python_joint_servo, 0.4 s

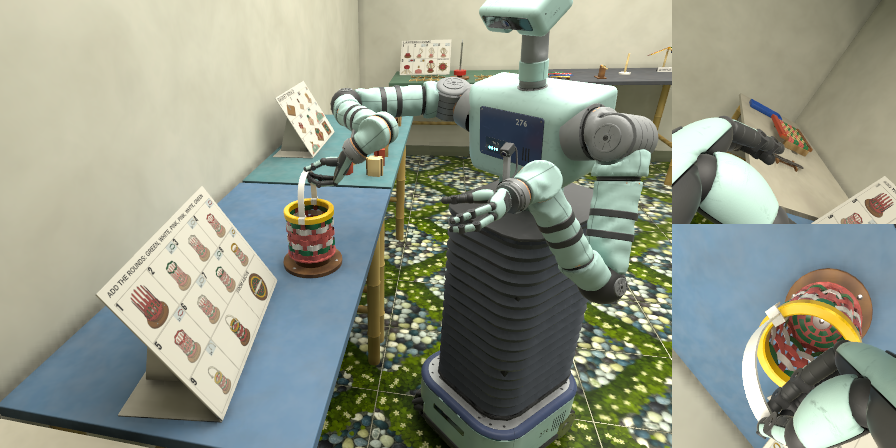R joints 86 52 -70 112 96 -140 -22, 561 -220 256, 81 -59 -4, -5 0 -100, 0, tips 14 31 104, 17 42 105, 4 42 104. L joints 22 18 -5 142 18 -86 130, 503 200 295, 80 -58 -14, -58 -81 -3, 81, tips 13 10 103, 18 -89 104, 3 -89 105. Torso joints 233. Base. Camera 1033 701 641, -45 -77 -46, -85 53 -5
right.servo_j([1.508, 0.905, -1.215, 1.947, 1.681, -2.442, -0.378])
right.gripper.move(0.000)
right.move_thumb(0.014, 0.031, 0.104)
right.move_index(0.017, 0.042, 0.105)
right.move_middle(0.004, 0.042, 0.104)
left.servo_j([0.382, 0.309, -0.080, 2.479, 0.321, -1.502, 2.271])
left.gripper.move(0.081)
left.move_thumb(0.013, 0.010, 0.103)
left.move_index(0.018, -0.089, 0.104)
left.move_middle(0.003, -0.089, 0.105)
torso.move(0.233)
base.move(0.000, 0.000, 0.000)

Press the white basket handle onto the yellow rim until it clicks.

right.servo_j([1.517, 0.904, -1.223, 1.955, 1.696, -2.451, -0.358])
right.gripper.move(0.005)
right.move_thumb(0.014, 0.028, 0.104)
right.move_index(0.018, 0.046, 0.105)
right.move_middle(0.004, 0.047, 0.104)
left.servo_j([0.380, 0.310, -0.080, 2.479, 0.320, -1.500, 2.271])
